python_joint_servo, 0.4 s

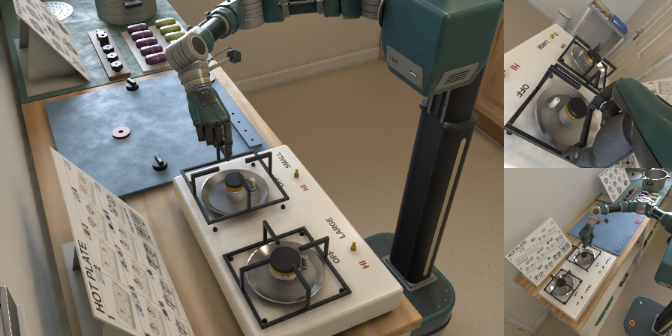R joints 80 36 -77 83 117 -62 -50, 573 2 1025, -1 20 -98, 3 98 20, 38, tips 14 10 124, 14 82 125, 6 45 63, -10 43 56, -22 42 51. Torso joints 713. Base. Camera 906 887 1767, -32 -69 -65, -90 43 -2
arm.servo_j([1.393, 0.628, -1.339, 1.442, 2.037, -1.082, -0.879])
arm.gripper.move(0.038)
arm.move_thumb(0.014, 0.010, 0.124)
arm.move_index(0.014, 0.082, 0.125)
arm.move_middle(0.006, 0.045, 0.063)
arm.move_ring(-0.010, 0.043, 0.056)
arm.move_little(-0.022, 0.042, 0.051)
torso.move(0.713)
base.move(0.000, 0.000, 0.000)

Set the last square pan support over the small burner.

arm.servo_j([1.369, 0.633, -1.332, 1.449, 2.041, -1.073, -0.900])
arm.gripper.move(0.023)
arm.move_thumb(0.017, 0.048, 0.116)
arm.move_index(0.019, 0.045, 0.116)
arm.move_middle(0.006, 0.044, 0.063)
arm.move_little(-0.021, 0.041, 0.052)
